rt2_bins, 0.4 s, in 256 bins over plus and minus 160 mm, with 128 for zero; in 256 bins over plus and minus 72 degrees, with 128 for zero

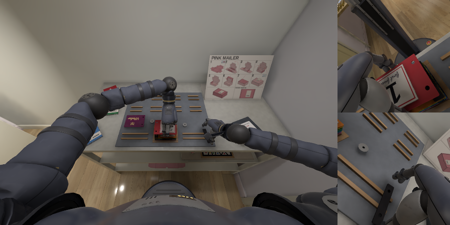R 418 -220 52, 1 0 -100, 99 16 1, 96, tips 15 -9 124, 24 102 126, 6 102 125, -10 40 66, -21 39 60. L 439 14 91, -1 0 -100, 100 -1 -1, 86, tips 15 4 125, 23 -97 125, 6 -97 125, -10 -43 56, -22 -42 51. Base. Head 0 52. Camera 125 0 616, 61 0 -79, 0 -100 0

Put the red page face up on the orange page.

0 128 128 128 128 128 128 0 128 128 128 128 128 128 128 128 128 128 128 128 128 128 128 128 128 123 128 128 130 66 128 128 128 128 128 128 128 128 128 128 128 128 128 128 128 128 128 128 128 128
